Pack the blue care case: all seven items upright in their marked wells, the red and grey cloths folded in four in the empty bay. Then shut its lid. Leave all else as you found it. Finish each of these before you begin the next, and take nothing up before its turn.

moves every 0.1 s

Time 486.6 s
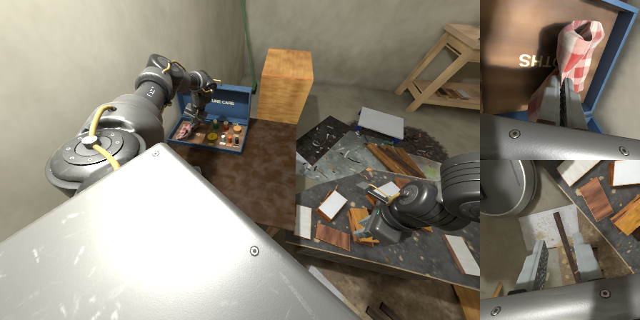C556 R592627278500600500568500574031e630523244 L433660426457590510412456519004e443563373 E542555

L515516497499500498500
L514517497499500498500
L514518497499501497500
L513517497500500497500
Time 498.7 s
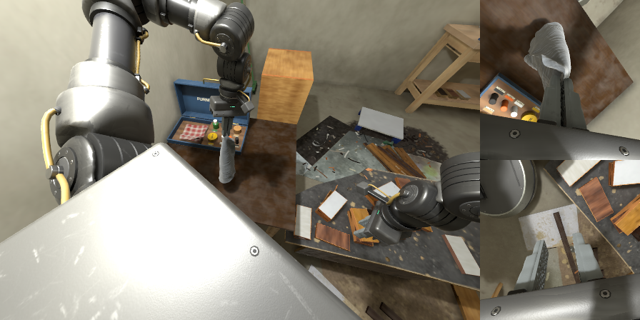C555 R592627278500600500568500574031e630523244 L491600351483596480410477462002e443513368 E542555

L523469496504486503500e520474491
L518476496503489502500e516474489
L512484497502493502500e511481492
L507490498501496501500e508490495
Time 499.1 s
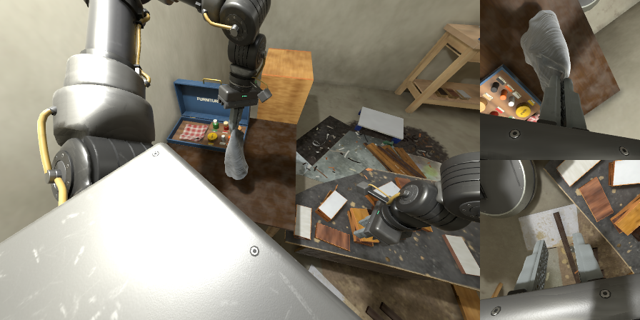C555 R592627278500600500568500574031e630523244 L497591349483597481417476449002e449504364 E542555

L503495500e503496498
hold
hold
hold
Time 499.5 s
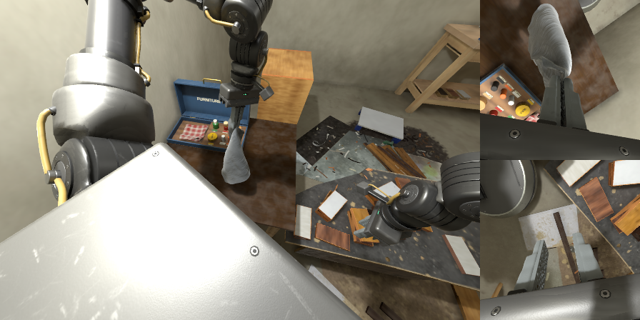C556 R592627278500600500568500574031e630523244 L498590350483597481418476449002e450503363 E542555

hold
hold
hold
hold
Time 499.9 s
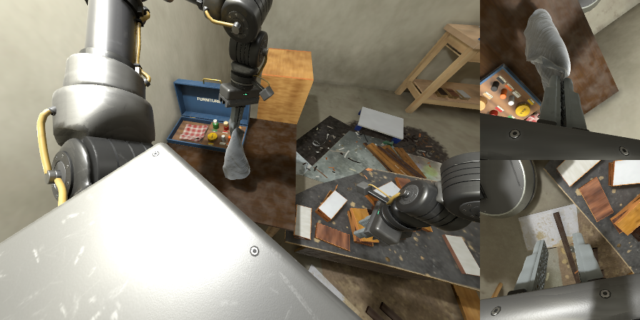C555 R592627278500600500568500574031e630523244 L498590350483597481418476449002e450503364 E542555

hold
hold
hold
hold
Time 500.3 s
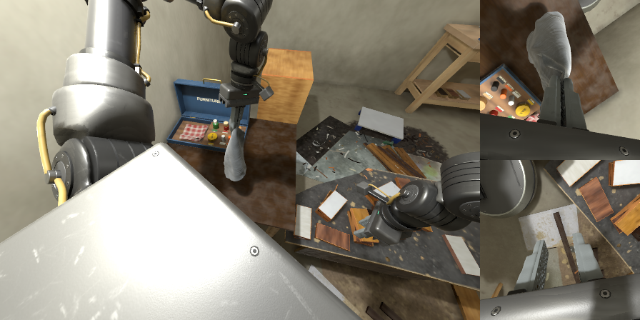C555 R592627278500600500568500574031e630523244 L498590350483597481418476449002e450503364 E542555

hold
hold
hold
hold
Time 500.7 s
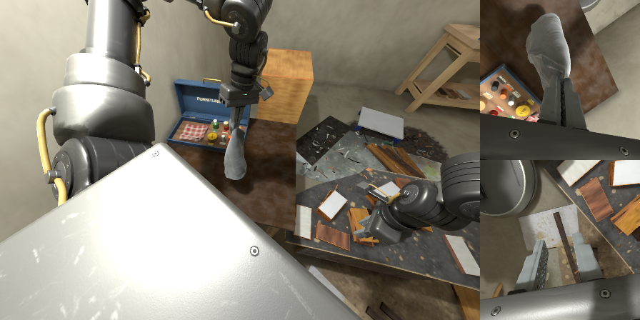C555 R592627278500600500568500574031e630523244 L498590350483597481418476449002e450503364 E542555

hold
hold
hold
hold
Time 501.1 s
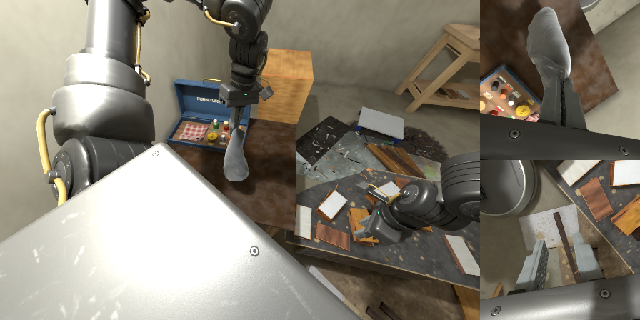C555 R592627278500600500568500574031e630523244 L498590350483597481418476449002e450503364 E542555

hold
hold
hold
hold
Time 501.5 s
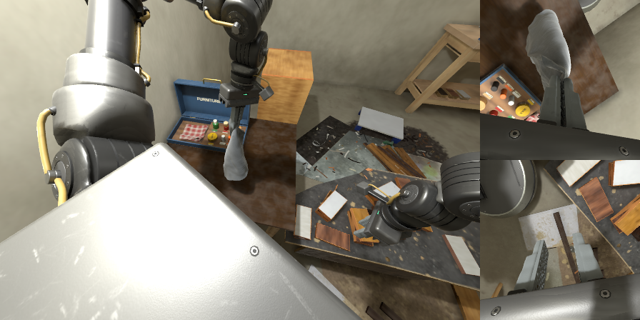C555 R592627278500600500568500574031e630523244 L498590350483597481418476449002e450503364 E542555

hold
hold
hold
hold
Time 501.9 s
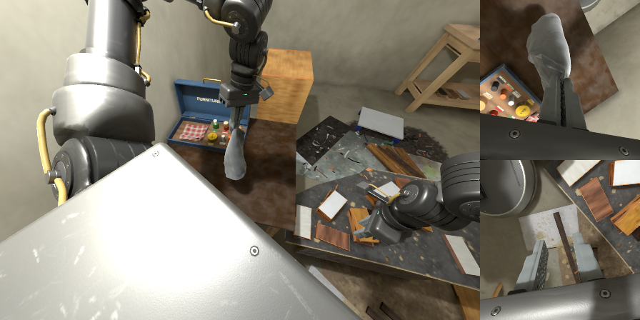C555 R592627278500600500568500574031e630523244 L498590350483597481418476449002e450503364 E542555

hold
hold
hold
hold
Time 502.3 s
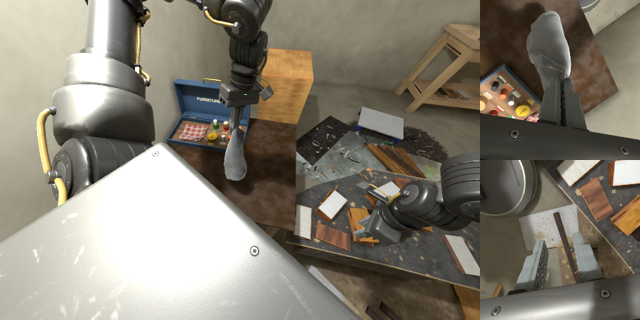C555 R592627278500600500568500574031e630523244 L498590350483597481418476449002e450503364 E542555

hold
hold
hold
hold
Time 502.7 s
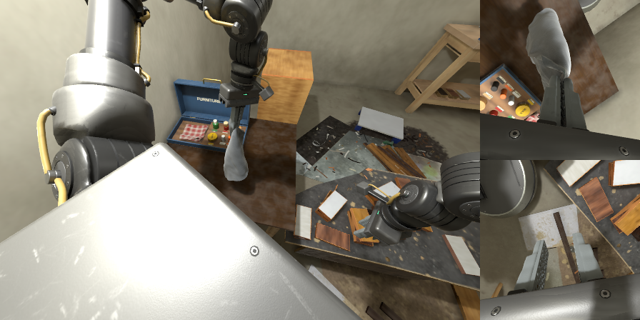C555 R592627278500600500568500574031e630523244 L498590350483597481418476449002e450503364 E542555

hold
hold
hold
L501500500 B500500501
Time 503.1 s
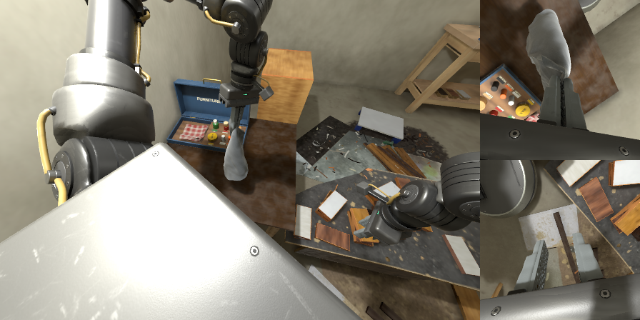C555 R592627278500600500568500574031e630523244 L498590350483597481418476449002e450503364 E542555

R500500501 L502500500 B500500502
R499500502 L503500500 B500500504
R498500502500499500500 L503500499 B500500507
R498500503 L503500499500501500500 B500500509
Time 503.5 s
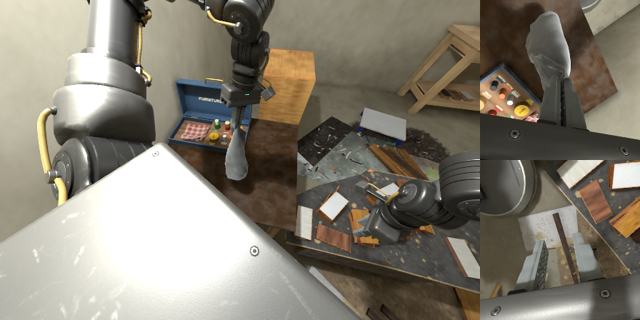C555 R592627279500600500567500574031e629523244 L499590349483597481418476449002e451503364 E542555

R498500503500499500500 L504500500 B500500510
R498500503500499500500 L506500500500502500500 B500500511
R498500502 L509500499500502500500 B500500512
R499500502 L511500499500502500500 B500500514
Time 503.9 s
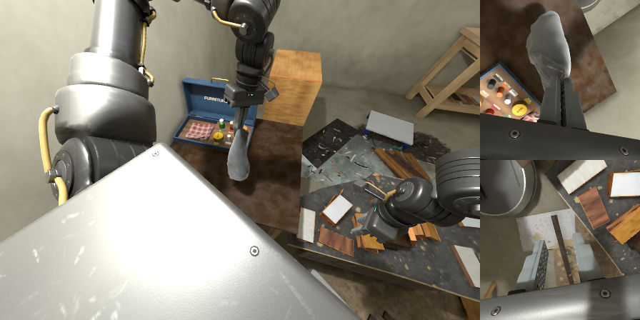C555 R591627280500600500566500575031e629523245 L501591349482597482416476451002e455502364 E542555

R499500502500499500500 L512499499500502500500 B500500516
R499499503 L513499499500503500500 B500500517
R498499503 L514500498500504500500 B500500518
L515500498500504500500 B500500519
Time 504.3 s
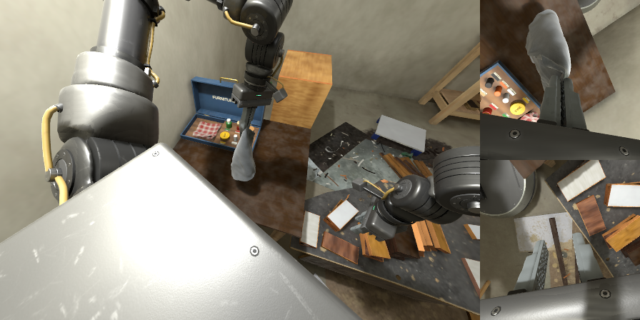C555 R591627281500600500566500576031e629523246 L507590349481597482414475455002e461502363 E542555

R499500502500499500500 L517500498500504500500 B500500521
R499500502 L518500498500504500500 B500500521
L519500497500504500500 B500500522
R499500501 L520500497500504500500 B500500523
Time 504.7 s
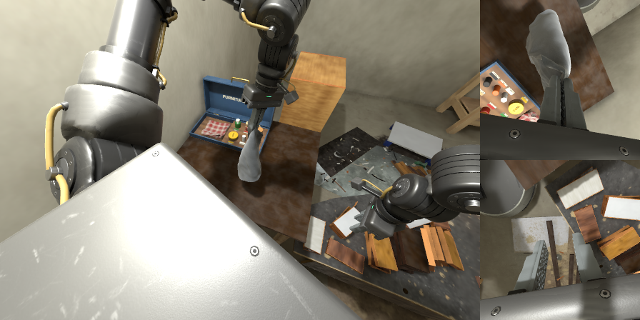C555 R590627281500600500565500576031e628523246 L514590348480597483412475460002e469501362 E542555

R499500501 L521500496500505499500 B500500524
R499500501 L521500495500505499500 B500500524
R499500501 L522500495500505500500e524495492 B500500524
L522500495500505500500 B500500524
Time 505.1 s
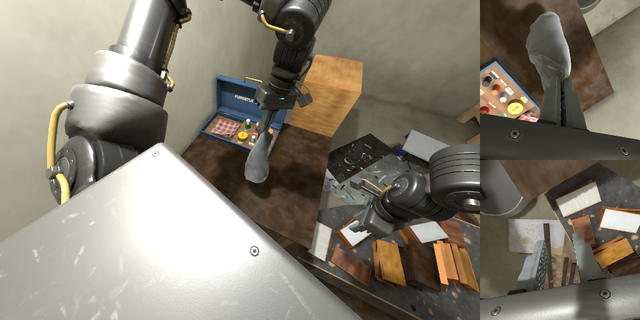C556 R590627282500600500565500576031e628524247 L523591346479597485409475466002e478501360 E542555

R500500500500499500500 L523499494500505500500 B500500524
R500500500 L523500493500505500500 B500500524
L522500493500506500500 B500500524
L522500493500506499500 B500500525
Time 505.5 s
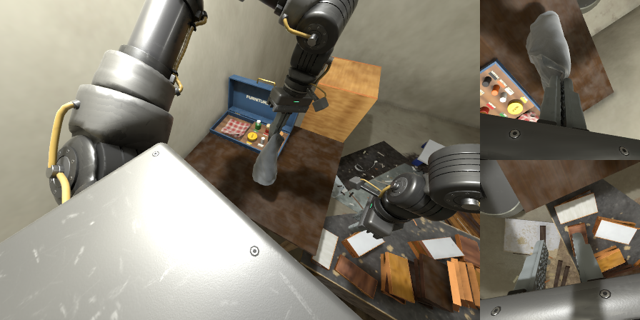C555 R590627282500600500564500577031e627524247 L531591344478597486407475473002e488500357 E542555

L521499493500505499500 B500500524
L521500492500505500500 B500500523
R501500499 L521500491500505500500 B500500522
R501500498500501500500 L522500491501505500500 B500500522
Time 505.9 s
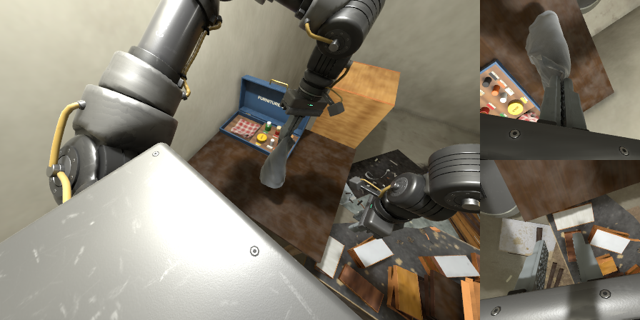C555 R590627282500600500564500577031e628524247 L540591341478597488405476479002e496500353 E542555

R501500498 L521499492501505500500 B500500521
R501500498 L519500492500505500500 B500500519
R501500498 L518500492500505500500 B500500518
R501500498 L517500492500504500500 B500500517
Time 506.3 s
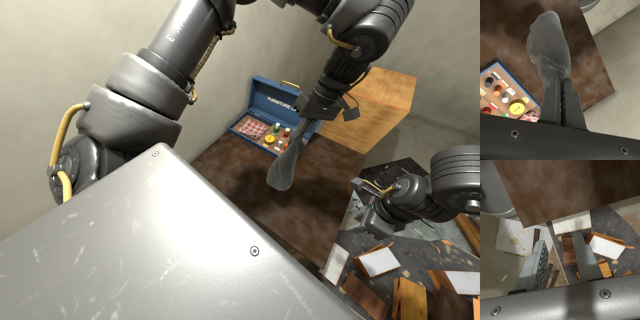C555 R590627281500600500565500576031e628524247 L547591338477597490404475485002e503500348 E542555

R501500498500501500500 L516500492500504500500 B500500516
R501500498 L515500492500504499500 B500500514
R501500497 L514500492500504499500 B500500513
L512500492500503500500 B500500512
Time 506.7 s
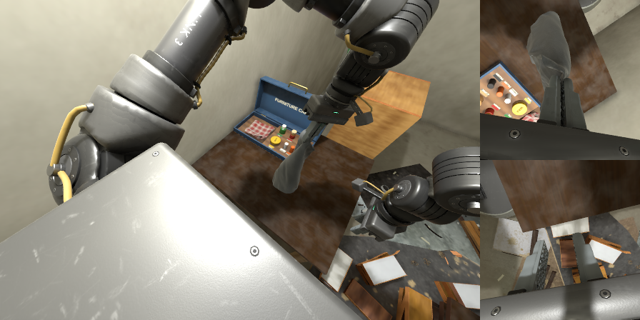C555 R591627280500600500566500576031e628524246 L553591334477597491403476491002e510501344 E542555

R501499497500501500500 L511500494500502500500 B500500510
R502499497 L510500494500502500500 B500500508
R502500497 L509499495500502500500 B500500506
R502500497500501500500 L507499495500502500500e507497491 B500500505
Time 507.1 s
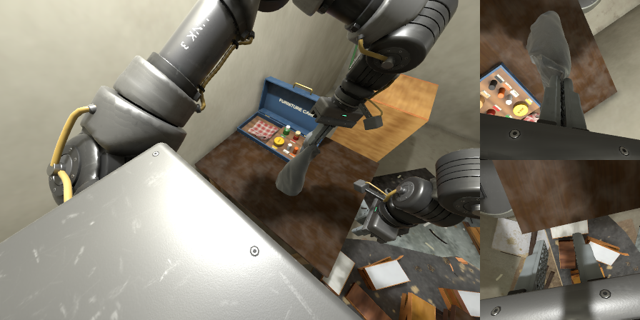C555 R591627279500600500566500575031e629524245 L557591332476597492403475494002e514501341 E542555

R501500497 L506500497500502500500
R501500497500501500500 L504500498 B500500501
R501500497 L503500498500501500500
R501500497 L502500498
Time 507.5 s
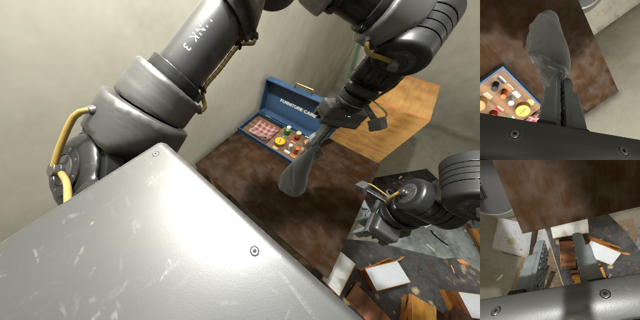C555 R592627278500600500567500574031e630524245 L559591331476597492403475495002e515501338 E542555

R501500498500501500500 L502500498
hold
hold
hold
E496501
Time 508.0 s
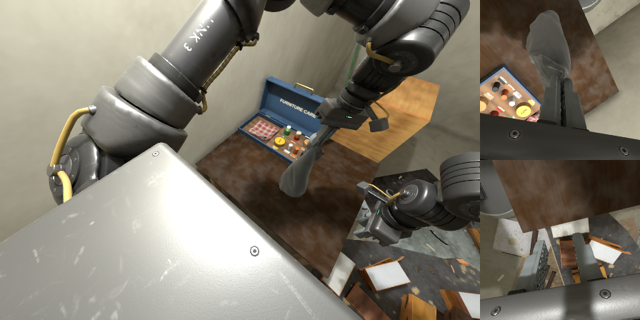C555 R592627278500600500568500573031e630524244 L559591331476597492403476495002e516501338 E542555

E477501
E446502
E415502
E396503
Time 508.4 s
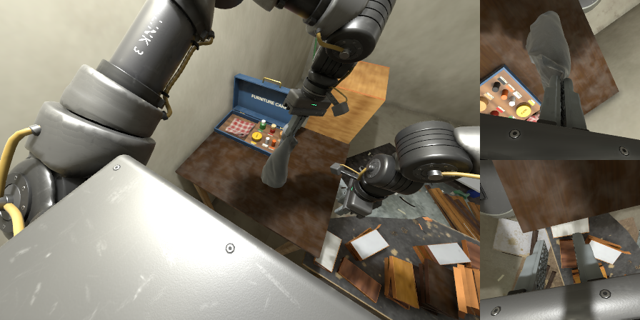C556 R579627298500600500548500588031e624524275 L534590342479597487407476472002e490500338 E528555

E397503
E417503
hold
hold
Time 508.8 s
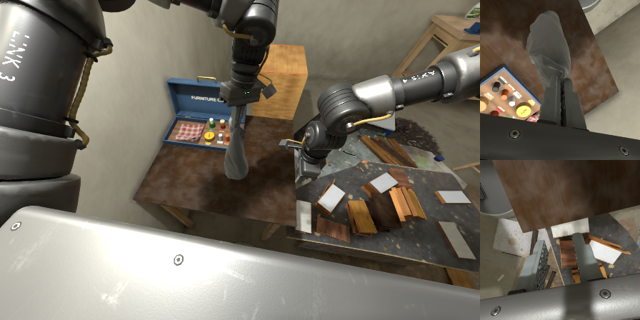C557 R553627320500600500517500599031e603523313 L497590347484597480421476443002e457500329 E509556

hold
hold
hold
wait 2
R499500500500500501500 L500500500500502500500
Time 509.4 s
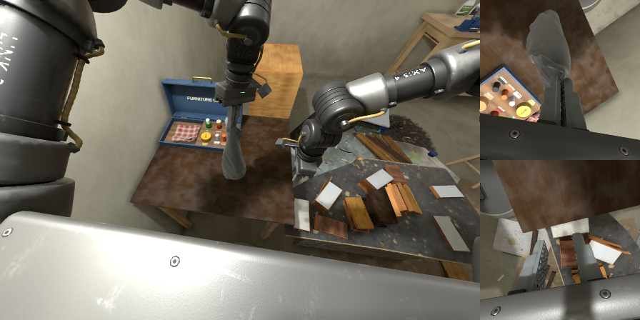C557 R552627321500600500515500599031e602523314 L495590347484597480422476442002e455500328 E508556

R498500501500500503500 L500500500500504500500
R495501503501500505500 L500500499500507499500
R493501504501500507500 L500499499500510499500
R491501505502500510500 L500499499500514499500
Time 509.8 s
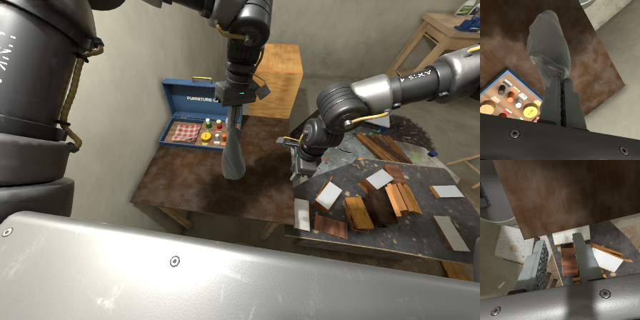C557 R550627322493600501515500599031e605525313 L495590347483597482416476451002e456500328 E508556

R489501507502500512500 L499500499500517498500
R489502507502500513500 L500500499500518498500
R488502507502500514500 L500500500500519498500
R487502507502500514500 L499500500500519498500
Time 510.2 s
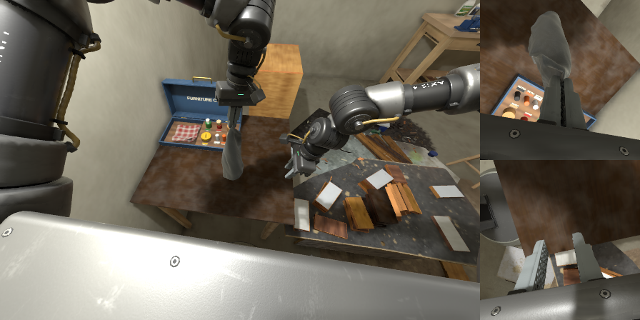C557 R545628325475597503515500599031e614531310 L495590346482597486406479474002e456498326 E508556

R487501508502500514500 L499500500500519498500
R487501507502500514500 L500499499501519498500
R488501507502500514500 L500499499501519498500
R488501507502500514500 L500499499500519498500
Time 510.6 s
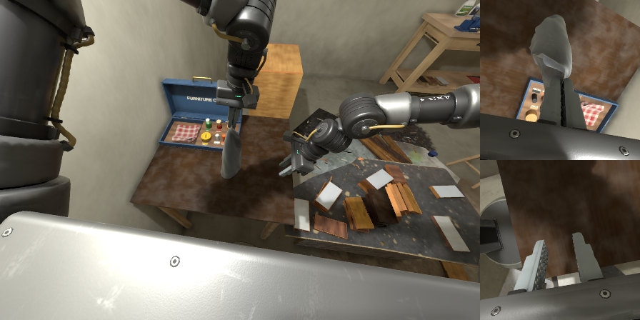C557 R540629328457590506515501599031e622538306 L495590346482598492402481499002e456495325 E508556

R488501507502500514500 L500500500500519498500
R488501507503500514500 L500500500500518498500e499492495
R488501507503500513500 L500500500500518498500
R488500507502500513500 L499499500500519498500
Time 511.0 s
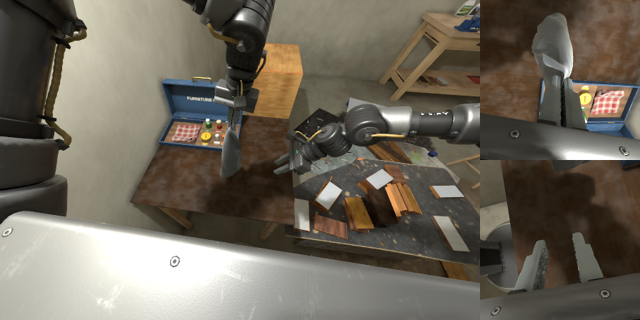C557 R535629331442581509515500599031e628547302 L495590346482598496404484524002e456493323 E508556

R488500507502499514500 L500500499500519498500
R488500507502499514500e508520492 L500500499500519498500
R488500507502500514503e506519493 L500500499500519498500
R488500507502500514500 L500499499500519498500
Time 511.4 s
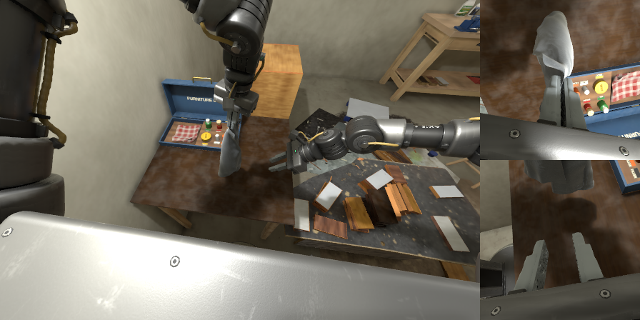C557 R531630334428568510514501599033e631555299 L495591346485599501414486549002e455491322 E508556

R489500507502500514500 L500500499500519498500
R489499507502500514500 L500500499500519498500
R489500506502500514500 L501500500500518498500
R489500507502500514500 L501499500500518498500
